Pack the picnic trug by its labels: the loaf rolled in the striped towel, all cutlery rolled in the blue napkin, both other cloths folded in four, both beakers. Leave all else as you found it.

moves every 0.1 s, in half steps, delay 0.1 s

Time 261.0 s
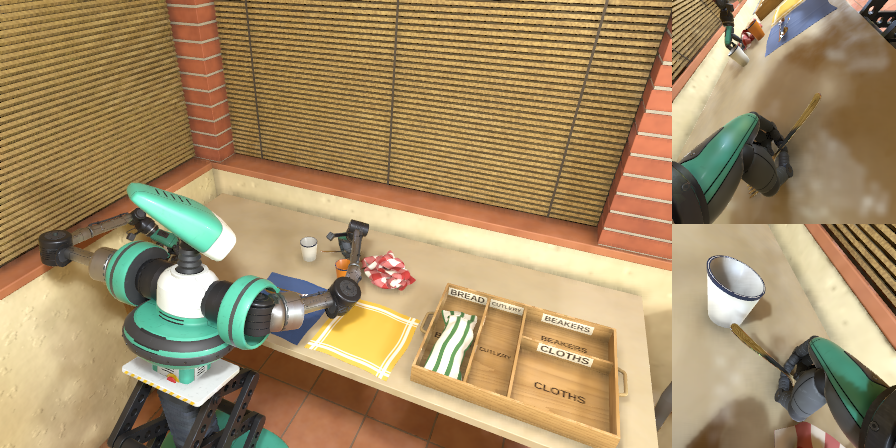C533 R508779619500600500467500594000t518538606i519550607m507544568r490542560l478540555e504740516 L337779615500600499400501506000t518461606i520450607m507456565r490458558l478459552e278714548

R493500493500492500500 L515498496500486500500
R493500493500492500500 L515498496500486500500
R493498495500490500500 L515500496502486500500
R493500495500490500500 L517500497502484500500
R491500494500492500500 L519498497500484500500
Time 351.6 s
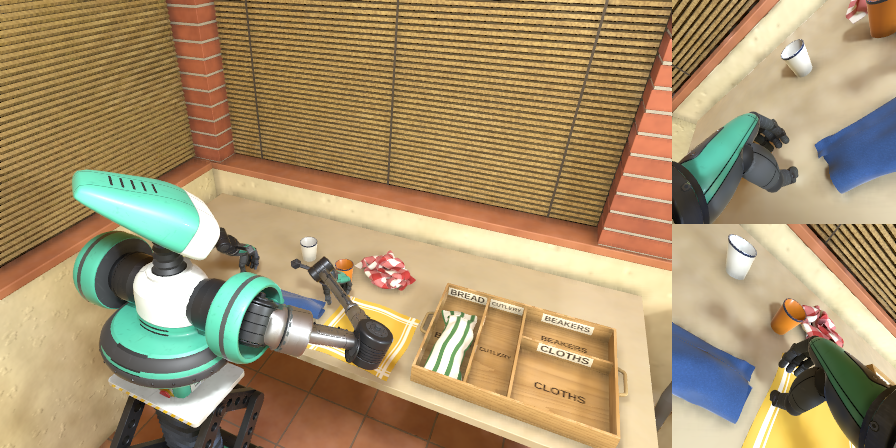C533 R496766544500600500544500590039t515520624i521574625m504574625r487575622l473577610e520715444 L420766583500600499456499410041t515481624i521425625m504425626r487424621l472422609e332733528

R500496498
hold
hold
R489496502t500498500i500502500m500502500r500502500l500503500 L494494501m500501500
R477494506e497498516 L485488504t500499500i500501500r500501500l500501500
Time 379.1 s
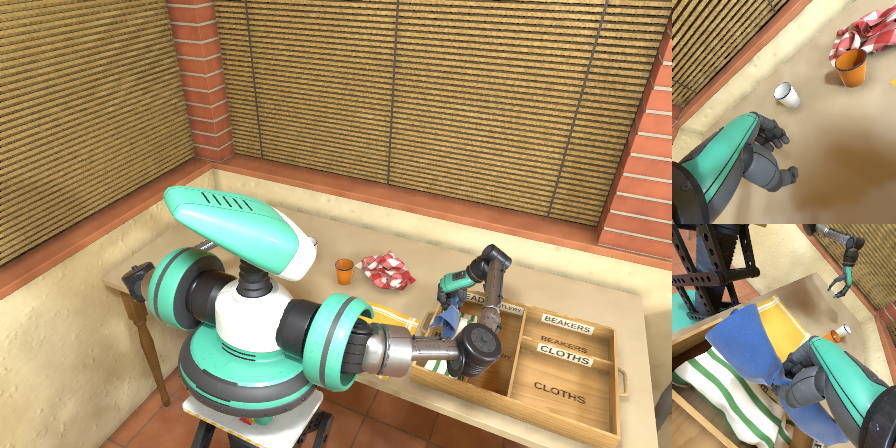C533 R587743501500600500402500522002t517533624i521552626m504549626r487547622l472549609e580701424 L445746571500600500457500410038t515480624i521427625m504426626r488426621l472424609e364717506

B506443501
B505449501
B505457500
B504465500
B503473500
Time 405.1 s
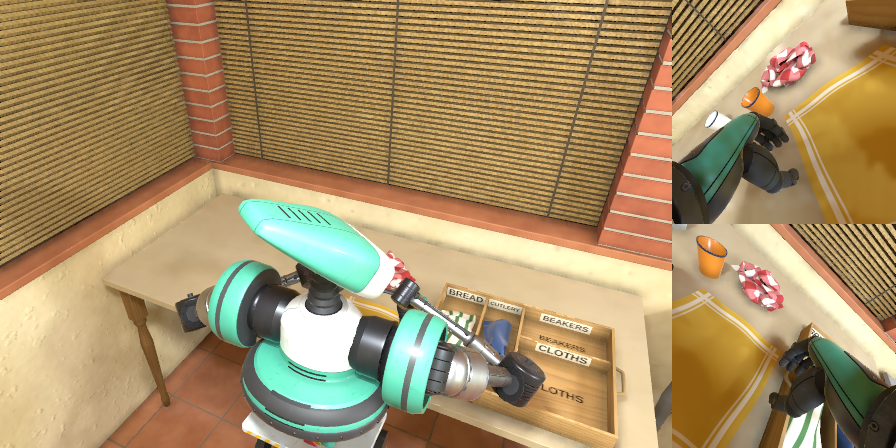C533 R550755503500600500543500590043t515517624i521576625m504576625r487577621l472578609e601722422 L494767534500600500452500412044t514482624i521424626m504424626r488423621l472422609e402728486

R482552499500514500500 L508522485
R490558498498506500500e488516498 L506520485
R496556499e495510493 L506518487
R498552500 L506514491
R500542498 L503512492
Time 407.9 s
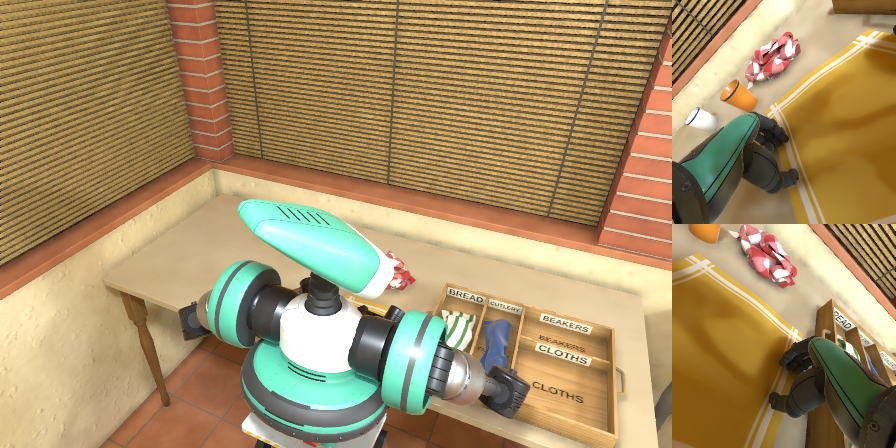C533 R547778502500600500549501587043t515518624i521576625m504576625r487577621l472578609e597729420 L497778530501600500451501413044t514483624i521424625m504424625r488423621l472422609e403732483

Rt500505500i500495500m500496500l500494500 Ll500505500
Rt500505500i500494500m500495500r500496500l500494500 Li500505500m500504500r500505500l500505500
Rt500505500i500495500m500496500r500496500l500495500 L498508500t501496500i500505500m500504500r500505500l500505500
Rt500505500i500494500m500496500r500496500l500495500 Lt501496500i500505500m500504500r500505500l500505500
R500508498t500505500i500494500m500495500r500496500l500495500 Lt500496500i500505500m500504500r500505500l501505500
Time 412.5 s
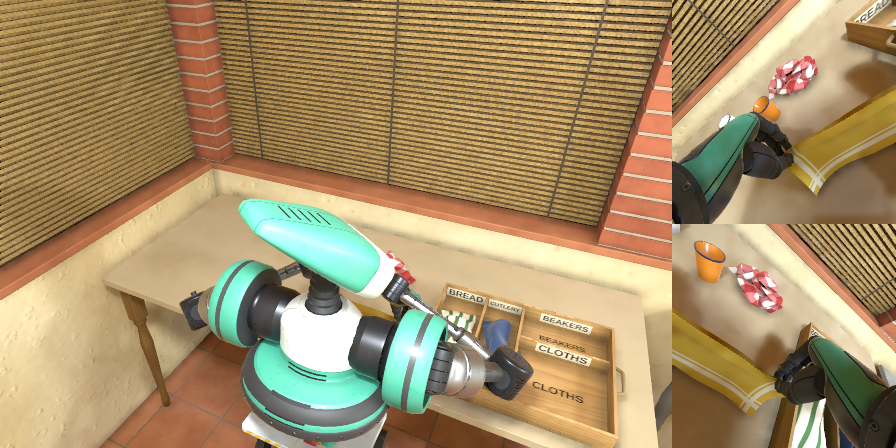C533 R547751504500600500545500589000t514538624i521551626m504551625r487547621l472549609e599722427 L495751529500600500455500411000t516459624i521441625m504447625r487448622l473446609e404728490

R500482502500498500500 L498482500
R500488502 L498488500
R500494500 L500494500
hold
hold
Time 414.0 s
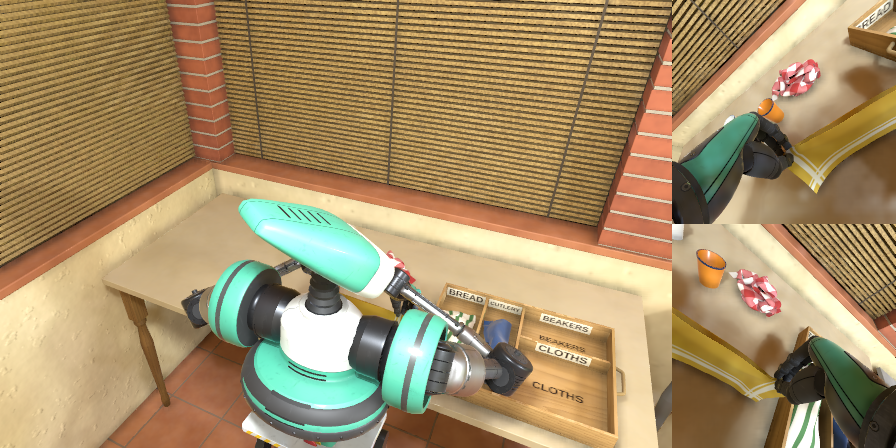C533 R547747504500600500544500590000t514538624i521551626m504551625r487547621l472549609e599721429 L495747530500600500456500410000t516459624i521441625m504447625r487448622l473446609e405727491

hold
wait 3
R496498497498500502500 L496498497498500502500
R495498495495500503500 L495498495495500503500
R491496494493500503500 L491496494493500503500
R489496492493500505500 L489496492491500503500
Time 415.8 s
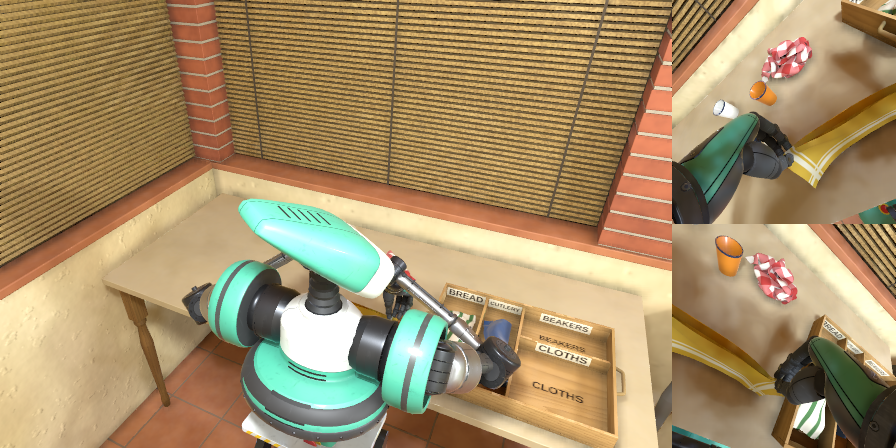C533 R540745501490598481543521588000t514538624i521551626m504551625r487547621l472549609e594723435 L488745526491598481457479412000t516459624i521441625m504447625r487448622l473446609e406726493

R512514526498500502500 L512514526498500502500
R512514528 L512514528
R512514528 L512516528498500500500
R512516526498500500500 L512518526498500500500
R514518527498500502500 L512518526498500502500
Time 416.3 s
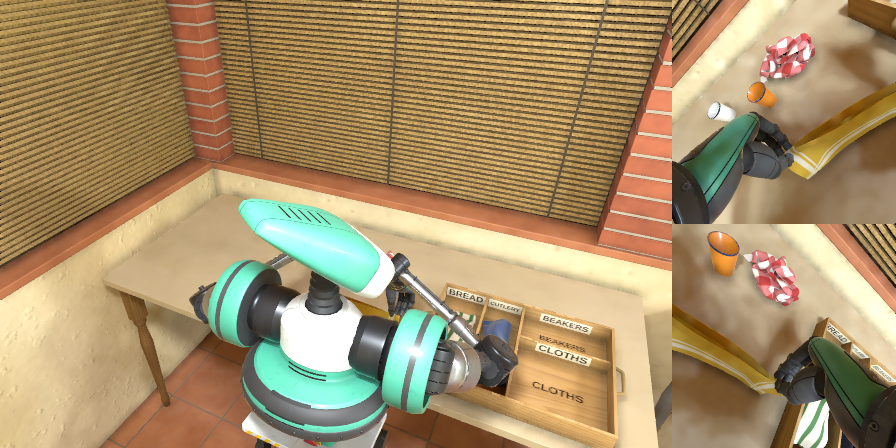C533 R543750508489597478543524587000t514538624i521551626m504551625r487547621l472549609e593723437 L491750533489597478457476413000t516459624i521441625m504447625r487448622l473446609e411727496

R512520524498500502500 L512518526498500502500
R512522524498500502500e499496506 L512522524498500502500
R512522524498500502500 L512522524498500502500
R513522522498502502500 L513524522496500501500
R511522522498500502500 L511524522
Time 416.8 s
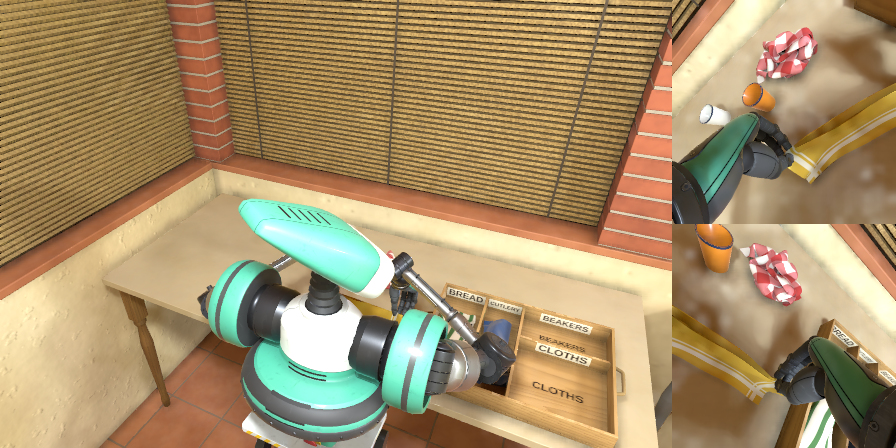C533 R546756515488596476542527586000t514538624i521551626m504551625r487547621l472549609e592722438 L494756540487596475458472414000t516459624i521441625m504447625r487448622l473446609e416729498

R511524522496500501500 L511522522498500502500
R511524522 L511524522498500502500
R511524522498500502500 L511524522498500502500
R511524522497500504500 L511524522498498502500
R511526520495500503500 L511526520496498501500
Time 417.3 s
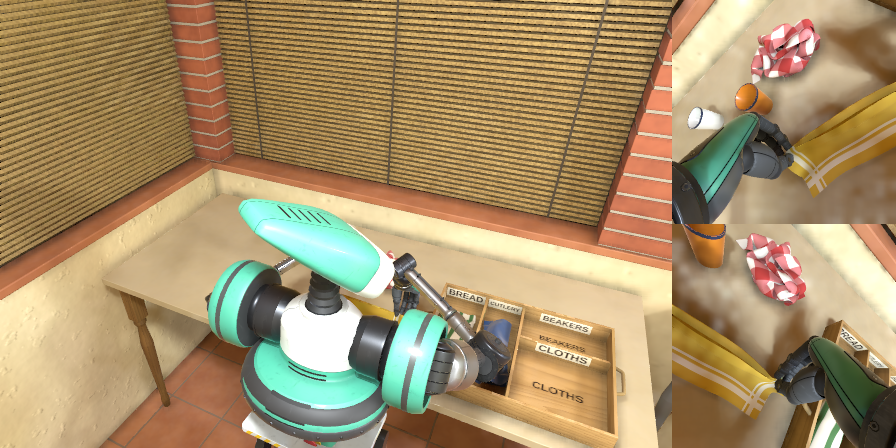C533 R549762520486595472542531585000t514538624i521551626m504551625r487547621l472549609e590723441 L497762546486595472458469415000t516459624i521441625m504447625r487448622l473446609e421730499

R511526520 L511528518496500501500
R509528520498500502500 L509526520496500501500
R509528518496500501500 L509526518496500501500
R510526516496500501500 L508526515498500502500
R508524515498500502500 L508526515498500502500
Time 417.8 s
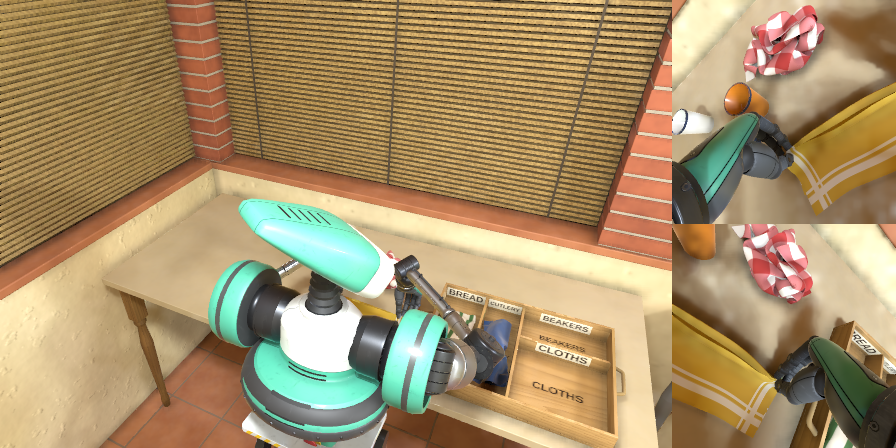C533 R551769525484594468541535584000t514538624i521551626m504551625r487547621l472549609e587723443 L500769550485593468459464416000t516459624i521441625m504448625r487448622l473446609e426731501

R506522513498500502500 L506522513498500502500
R504518511498500502500 L504518511498500502500
R505512509 L505512509
R503508505 L503508507
R502504502500500500500 L502504502500500500500
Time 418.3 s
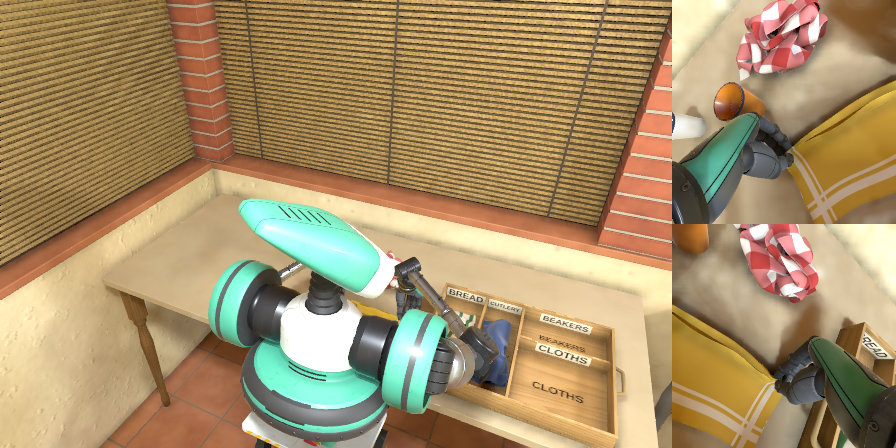C533 R552773528483593467540537584000t514538624i521551626m504551625r487547621l472549609e585724445 L501774553484593466459462417000t516459624i521441625m504448625r487448622l473446609e429731501

hold
hold
hold
R502506502502502498500 L501504504504500499500
R503510505505502495500 L501508506507500497500
L501506504
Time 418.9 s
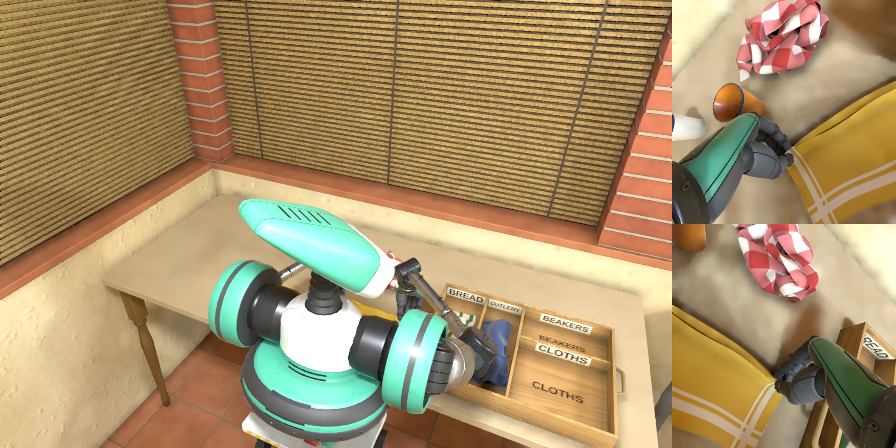C533 R553775529484594468542535584000t514538624i521551626m504551625r487547621l472549609e584724445 L501775554484594468459465416000t516459624i521441625m504448625r487448622l473446609e429731501

hold
L500500500
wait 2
R500500500502500500500
R502500500t501505499i500497499m500500499r500503500l500502500 L500500500502500498500t499498499m500500499r500498500l499498500
R502500500502500498500t501499500i500504500m500506500r500508500l500507500 Lt499503500i500500501m500496499r500495500l499494500
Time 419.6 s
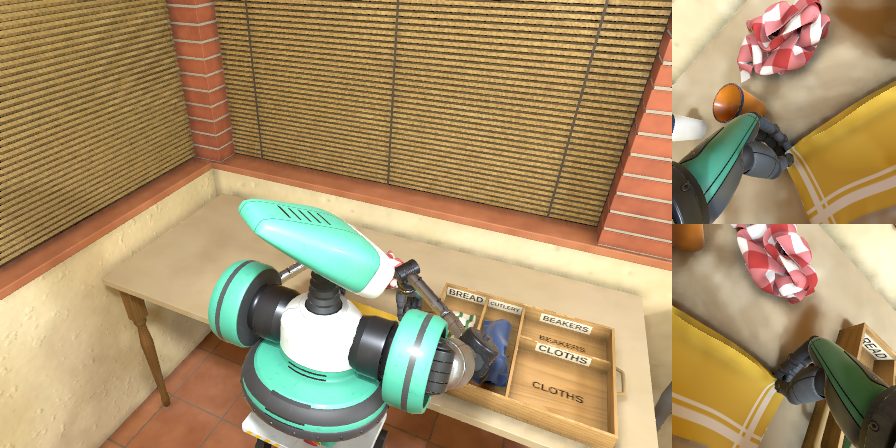C533 R553775529485594470542534584000t514538624i521551626m504551625r487547621l472549609e585724444 L501775554485594469459465416000t516459624i521441625m504448625r487448622l473446609e429731501

R500500500502500498500t501500500m500505500l500508500 L500500500504500499500t499506501m500494500r500493500l500494500
R500500500504498499500t501493500i500513500m500510500r500512500l500510500 L502500500504500499500t499511501i500496500m500490500r500492500l500491500
R500498500t500497500i500505499m500503500r500505500l500505500 Lt499506501i500499500m500496501r500496500l500496500
Rt500493500i500507499m500506500r500508500l500507500 L500498500502500498500t500506500i500495500m500494500r500494500l500494500
R500498500502500500500t500495500i500504500m500505500r500506500l500507500
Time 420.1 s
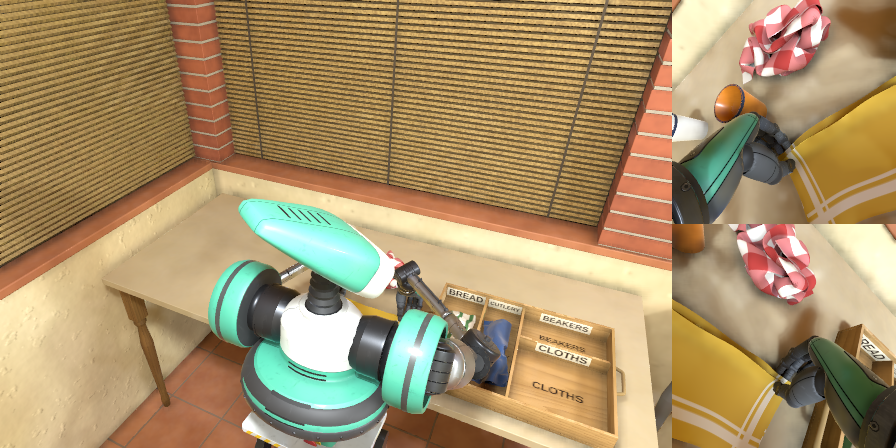C533 R553775529486595472541532585010t515534624i521560625m504559625r487559621l472560609e585725443 L502775554486595472458468415014t515468625i521439625m504439625r487439622l472437609e428732500

L500500500
hold
hold
hold
R500498500502500498500t500499500 L500498500502500498500t500501500l500499500
R500496502505500497500i500501500m500501500r500501500l500501500 L502496502507500497500i500499500m500499500r500499500
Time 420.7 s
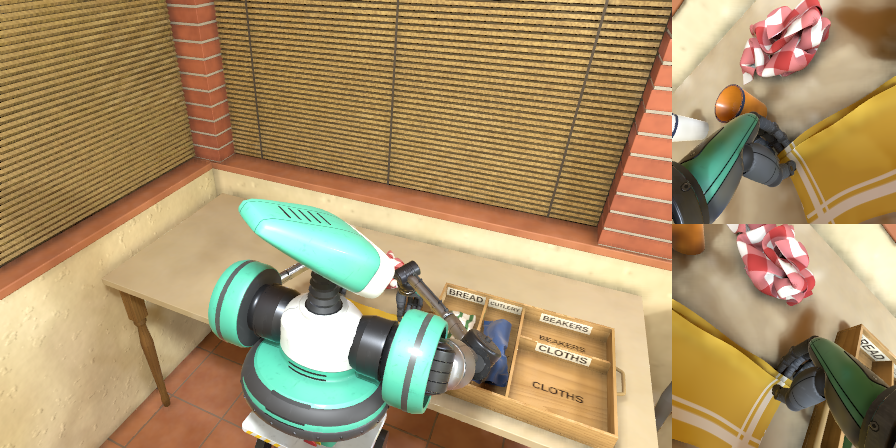C533 R553775529486595473541530586020t515530624i521564625m504564625r487565621l472567609e586725443 L502775555487595473458470414020t515470624i521436625m504435625r487435622l472433609e428732500

R501496504507500495500t500499500 L501494504509500497500l500499500
R501494504509500495500t500498500i500501500m500502500r500502500l500502500 L501492504509500495500t500502500i500499500m500499500r500498500l500498500
R503494507511502494500 L503492507511500494500
R503492507513502494500i500501500 L503490507513500494500i500499500m500499500
R501488504513500492500 L501488504513500494500
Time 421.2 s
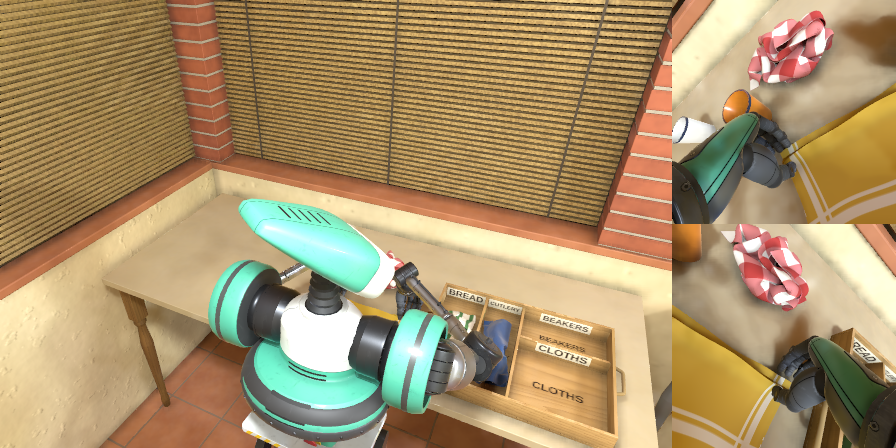C533 R554774531490598480543522587023t515528624i521566625m504566625r487567621l472568609e586725442 L503774556490598481457478412023t515472624i521434625m504434625r487433622l472431609e426732499

R502484502513500492500e513494492 L502486502513500494500
R500480500513500494500 L500480502513500494500
R500476500513500494500 L500476500513500494500
R497476495511500494500 L499474496511500494500e478492497
R497472493509500495500 L497472493509500493500
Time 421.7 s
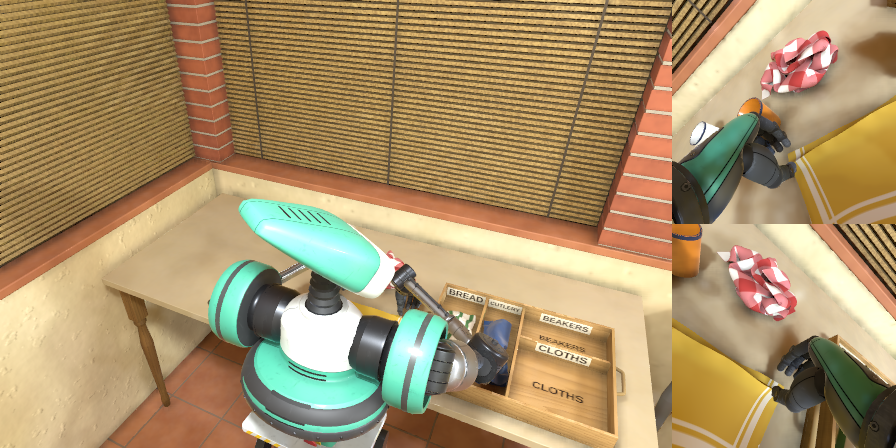C533 R554769532496600492544509589024t515528624i521566625m504566625r487567621l472569609e589724440 L503769557496600492456491411024t515473624i521434626m504434625r487433622l472431609e422732497

R495468491507500495500 L493468491509500495500
R494464489505500497500 L494464487
R494464487504500499500 L494464487504500499500
R494466487504500499500 L496466489
R496470489 L496472489502500498500
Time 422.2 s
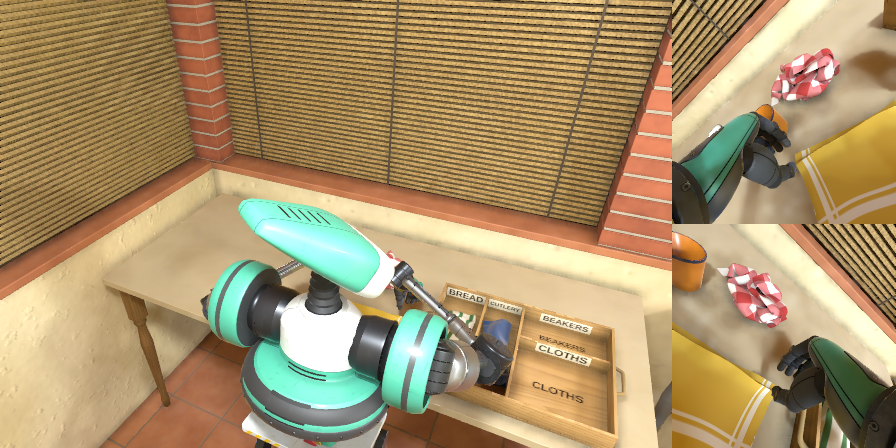C533 R553760529499600499544502590024t515527624i521566625m504566625r487567621l472569609e592723438 L502760554499600499456498410024t515473624i521434626m504434625r487433622l472431609e416730496

R495474491502500498500 L495474491502500498500
R497480493 L495480493
R497486495 L497486495
R498492498 L498492498
hold
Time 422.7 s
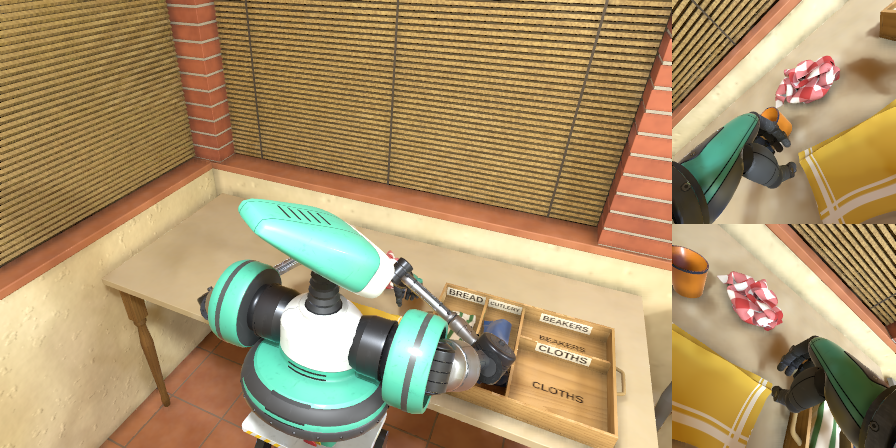C533 R552756528500600500544500590024t515527624i521566625m504566625r487567621l472569609e592722438 L501755553500600500456500410024t515473624i521434626m504434625r487433622l472431609e415729496

hold
hold
R494500501500492500500t500499500r500501500l501501500 L498498500
R489502502500486500500t500498500i500502500m500502500r500502500l501502500 L494496501t500501500i500499500m500499500r500499500l500499500
R484504501500478500500l500502500 L488496502
R479504503500472500500t500498500i500503500m500502500r500502500l500502500 L485494504r500499500
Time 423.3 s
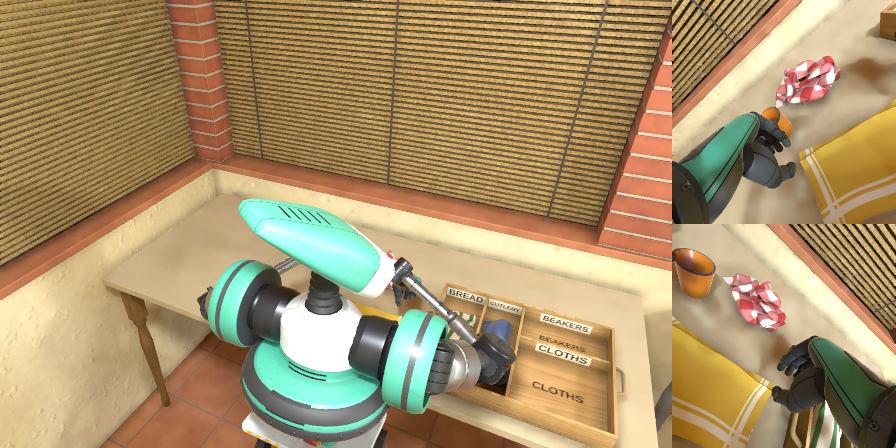C533 R551756528500600500540500592025t515527624i521567625m504567625r487568621l473569609e592722438 L500755553500600500456500410024t515473624i521433626m504433625r487433622l472431609e415729497

R475504502502468500500 L483494503502500500500
R473504504502466500500t500497500i500502500m500502500r500502500l500502500 L481492503t500501500i500499500m500499500r500499500l500499500
R473506504500464500500l500502500e508492499 L479492503
R473504504500462500500t500497500i500502500m500503500r500503500l500503500e508490503 L479492505t500502500i500499500r500499500
R473506504500462500500r500502500e506492503 L479494505
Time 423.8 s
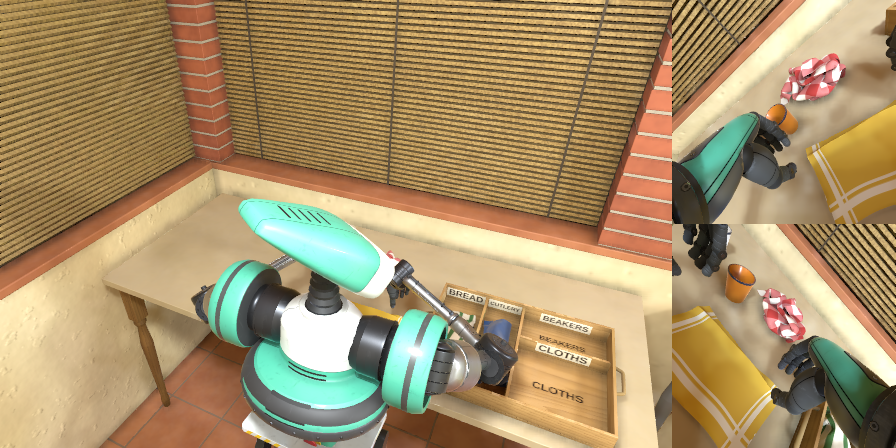C533 R544757529501600500509500600032t515523624i521570625m504570625r487571621l473573609e594721437 L495753554500600501456501410027t515474624i521432626m504432625r487431622l472430609e410727495

R471506504500464500500t500498500i500503500m500503500r500503500l500503500 L481492505i500499500m500499500r500499500l500499500
R471504504502464500500 L481492503
R471504504502462500500t501497500i500502500m500502500r500502500l500502500 L479492503t500501500i500499500m500499500r500499500l500498500
R471506504500462500500 L479492505
R471506504500464500500t500497500i500502500m500502500r500502500l500502500 L481492505t500501500i500499500m500499500r500499500
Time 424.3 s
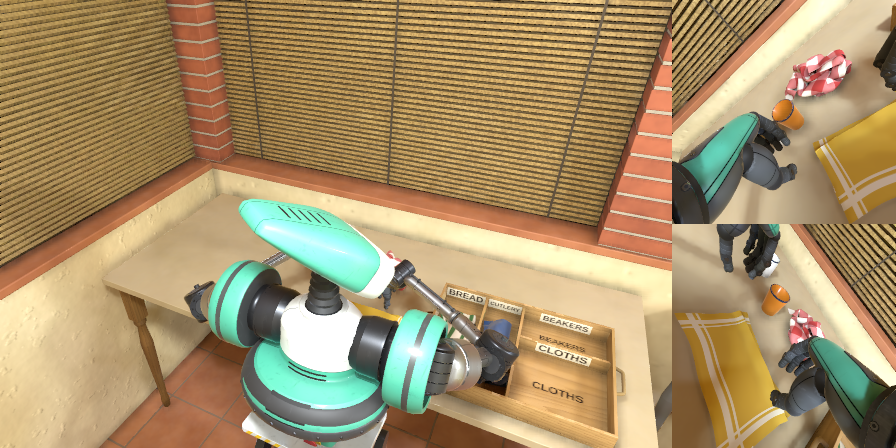C533 R537759530501600500478500598037t515521624i521573626m504573625r487574621l472576609e594720438 L490752555500600501456500410029t515475624i521431626m504431625r487430622l472429609e406725495

R473506504500464500500l500502500 L481494505
R473504504500464502500t500498500i500502500m500502500r500502500l500503500 L479492505t500501500i500499500m500499500r500499500l501499500
R473508504500464502500l500502500 L479492503
R477512502500462500500t500498500i500502500m500502500r500502500 L479492503t500502500i500499500m500499500r500499500l500499500
R479514503500462500500 L481494505l500499500
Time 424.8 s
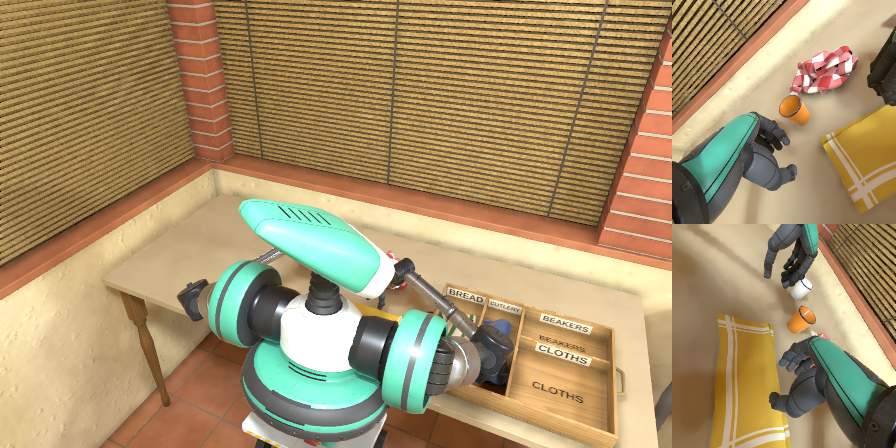C533 R529761531500600500444500583043t515518624i521576626m504576625r487577621l472579609e591719443 L485749556500600501456500410032t515476624i521430626m504430625r487429622l473427609e401722493

R481516503500464500500l500501500 L481492505i500499500m500498500r500499500l500499500
R484518501500464500500 L479492505r500499500
R484518501500464500500t500499500i500501500m500501500r500501500l500501500 L479492503t501501500i500499500r500499500l500499500
R486516502500466500500 L481492503
R486516502500468500500 L483494503500500498500i500499500r500499500l500499500
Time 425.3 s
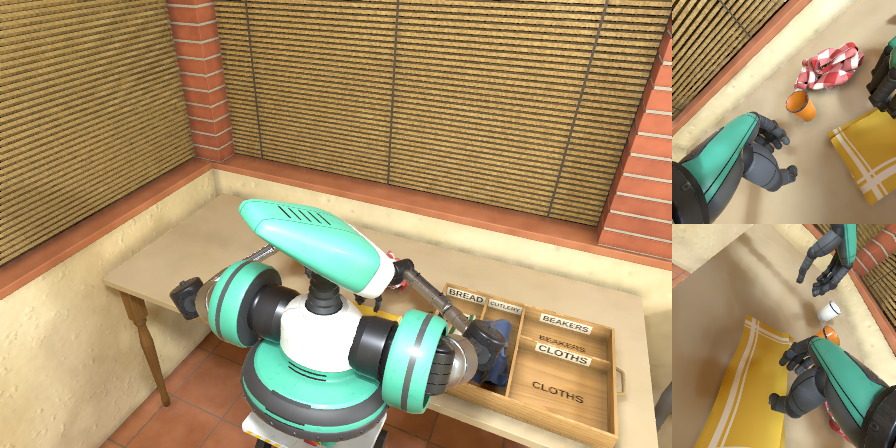C533 R524766531501600500420501560047t515516624i521578626m504578625r487578621l472580609e587719447 L479748557500600501456500410035t515478624i521428626m504428625r487428622l473426609e398719492

R490520500500474498500 L485494504
R494526499500482500500 L488496502e488484498
R496530499500492500500 L491496503
R500530500 L494496501
R500518500 L496498499
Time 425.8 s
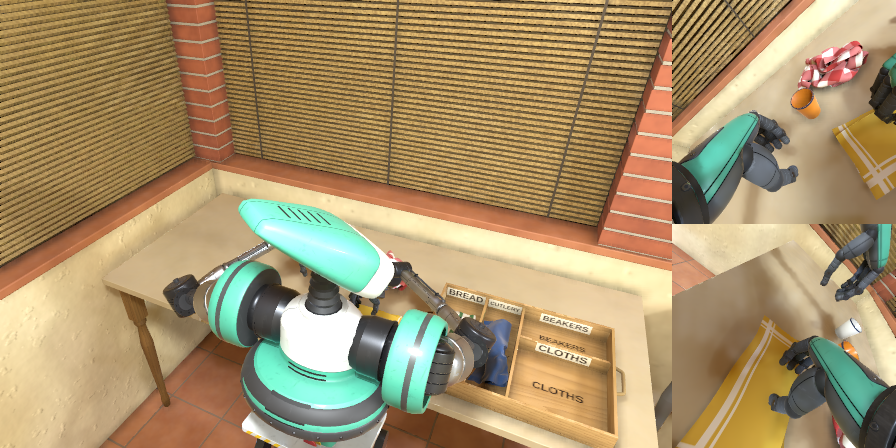C533 R522772531501600500411501545047t515516624i522578626m504578625r487579621l472580609e583721449 L476747558500600501456501410036t515478624i521428626m504428625r487427622l473425609e395716491

R500506500500500500500
R500500500
hold
hold
R502504500
R504510503
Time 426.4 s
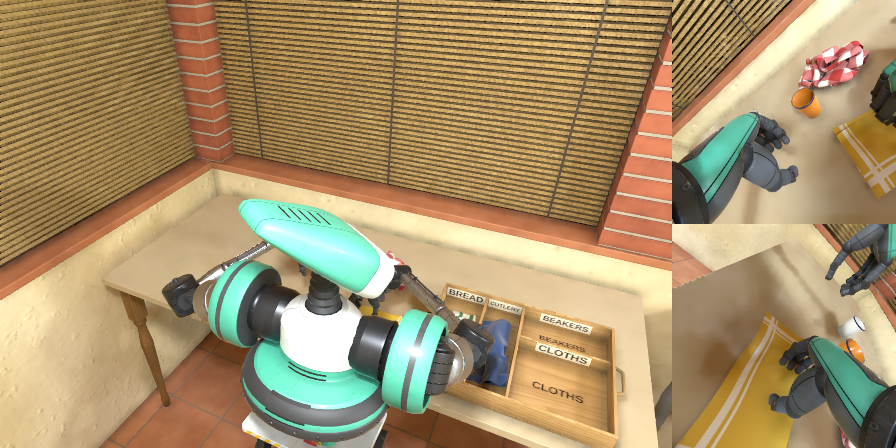C533 R523774532501600500411501545047t515516624i522578626m504578625r487579621l472580609e583721449 L476747558500600501456501410036t515478624i521428626m504428625r487427622l473425609e395716491

R503514505
R503512505
R503506505
R502502502e501494504
R502500500500500500500
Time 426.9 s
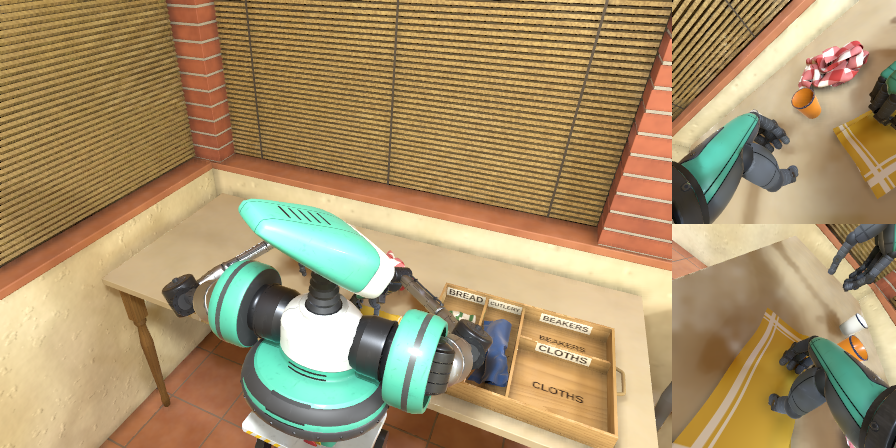C533 R523776533501600500411501545047t515516624i522578626m504578625r487579621l472580609e582721449 L476747558500600501456501410036t515478624i521428626m504428625r487427622l473425609e395716491

hold
hold
R500502500
R500506500
R498508500
R498508498
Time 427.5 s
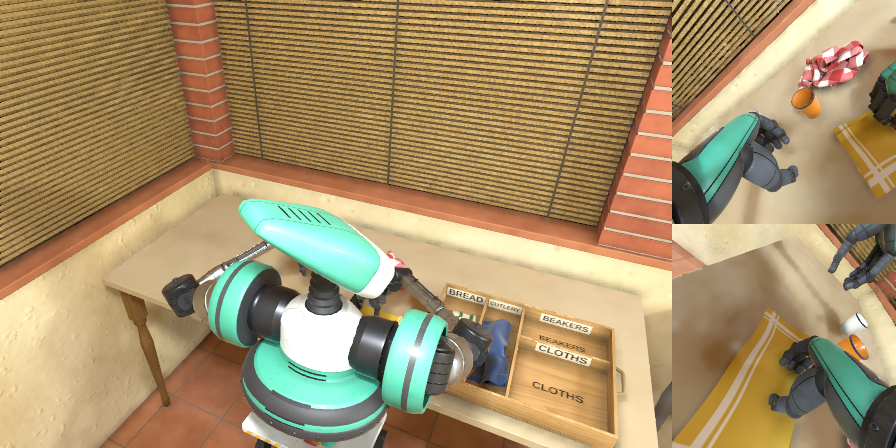C533 R524777533501600500411501545047t515516624i522578626m504578625r487579621l472580609e582721449 L476747558500600501456501410036t515478624i521428626m504428625r487427622l473425609e395716491

R500508498
R500508498
R500508498498500500500
Rt500503500i500497500m500498500r500497500l500497500
Rt501505500i500495500m500496500r500495500l500495500
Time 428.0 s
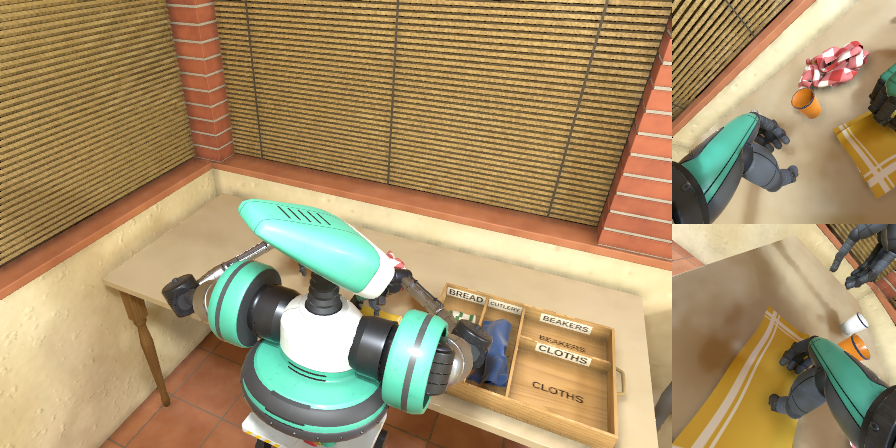C533 R523778533500600500411500545047t514515624i521578625m504578625r487579621l472580609e582722449 L476746558500600501456501410036t515478624i521428626m504428625r487427622l473425609e395716491

Rm500496500l500495500
R502510498i500495500m500496500r500495500l500495500
Rt500504500i500495500m500496500r500495500l500495500
R502508498i500495500m500496500r500495500l500495500
Rt500504500i500495500m500496500r500495500l500495500
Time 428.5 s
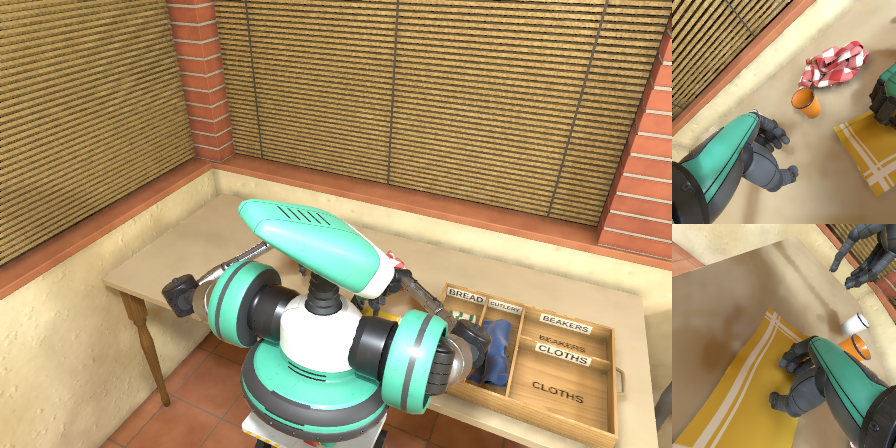C533 R523778533500600500411500545039t515519624i521573625m504572625r487571621l472572609e581722449 L476746558500600501456501410036t515478624i521428626m504428625r487427622l473425609e395716491

Rt500504500i500495500m500496500r500495500l500495500
Rt500505500i500494500m500496500r500495500l500495500
Ri500494500m500496500r500495500l500495500
Rt500505500i500494500m500496500r500495500l500495500
Rt500505500i500494499m500496500r500495500l500495500
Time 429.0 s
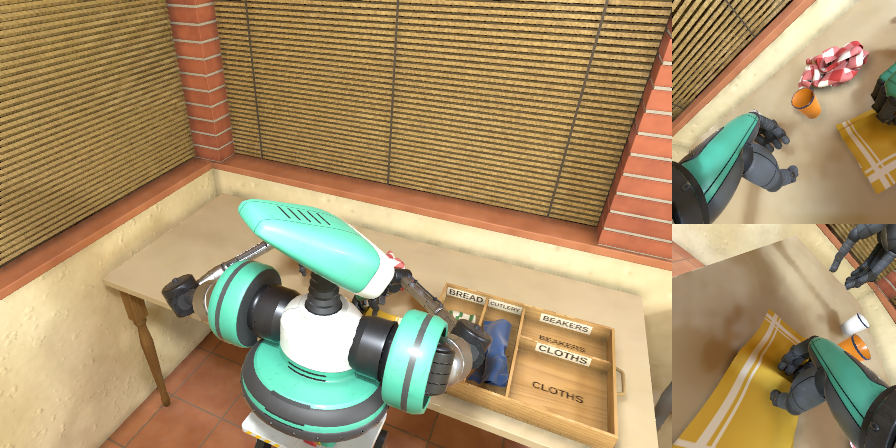C533 R523778533500600500411500545030t515522624i521568626m504567625r487564621l472565609e581722449 L476746558500600501456501410036t515478624i521428626m504428625r487427622l473425609e395716491

Rt500505500i500493499m500496500r500495500l501495500
Rt500506500i500494500m500496500r500495500l501495500
Rt500506500m500496500r500495500l500495500
Rt500507500i500495500m500496500r500495500l500495500
Rt501507500i500494500m500496501r500495500l500495500
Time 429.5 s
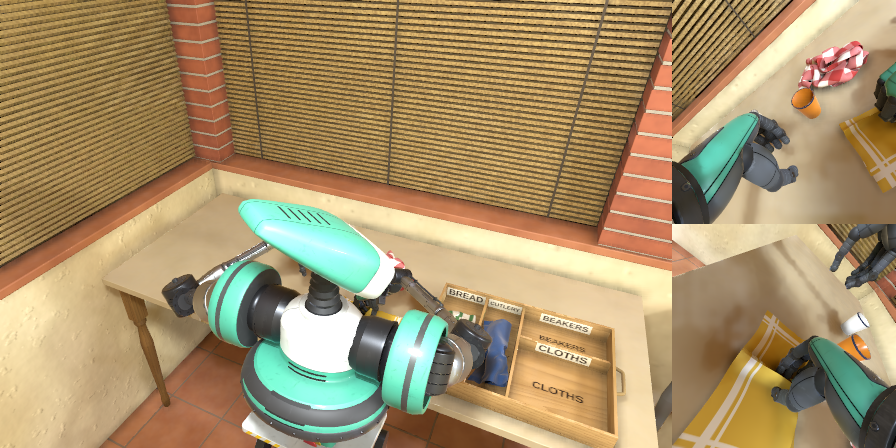C533 R523778533501600500411501545017t514528625i521560626m504560625r487555622l472556609e581722449 L476746558500600501456501410036t515478624i521428626m504428625r487427622l473425609e395716491

Rt501507500i500494500m500496501r500495500l500495500
Rt500508499i500493499m500495500r500494500l500495500
Rt500509499i500493499m500494499
Rt500504499i500493499m500494500
Ri500494498m500495500
